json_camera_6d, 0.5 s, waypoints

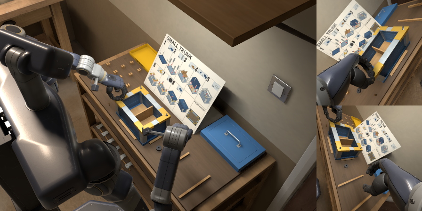R 67 149 1195, 0 65 76, 25 -74 63, 34, tips 15 22 124, 23 71 126, 7 72 125, -10 40 66, -21 39 59. L -191 -38 1461, 0 65 76, -98 15 -13, 17, tips 15 -30 124, 24 -62 125, 6 -62 125, -10 -40 65, -21 -39 59. Base. Camera 1222, 0 -65 -76
{"right": {"position": [0.067, 0.149, 1.195], "rotation": [-0.968, -0.190, 0.164, 0.250, -0.737, 0.628], "gripper": 0.034, "thumb": [0.015, 0.022, 0.124], "index": [0.023, 0.071, 0.126], "middle": [0.007, 0.072, 0.125], "ring": [-0.010, 0.040, 0.066], "little": [-0.021, 0.039, 0.059]}, "left": {"position": [-0.191, -0.038, 1.461], "rotation": [0.194, 0.745, -0.639, -0.981, 0.146, -0.127], "gripper": 0.017, "thumb": [0.015, -0.030, 0.124], "index": [0.024, -0.062, 0.125], "middle": [0.006, -0.062, 0.125], "ring": [-0.010, -0.040, 0.065], "little": [-0.021, -0.039, 0.059]}, "base": [0.000, 0.000, 0.000]}

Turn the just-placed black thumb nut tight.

{"right": {"position": [0.067, 0.149, 1.195], "rotation": [-0.968, -0.189, 0.164, 0.250, -0.737, 0.628], "gripper": 0.034, "thumb": [0.015, 0.022, 0.125], "index": [0.024, 0.071, 0.126], "middle": [0.007, 0.072, 0.125], "ring": [-0.010, 0.040, 0.065], "little": [-0.022, 0.039, 0.059]}, "left": {"position": [-0.192, -0.037, 1.461], "rotation": [0.067, 0.756, -0.651, -0.998, 0.051, -0.045], "gripper": 0.000, "thumb": [0.018, -0.057, 0.114], "index": [0.021, -0.046, 0.120], "middle": [0.005, -0.049, 0.119], "ring": [-0.010, -0.040, 0.060], "little": [-0.020, -0.039, 0.055]}, "base": [0.000, 0.000, 0.000]}
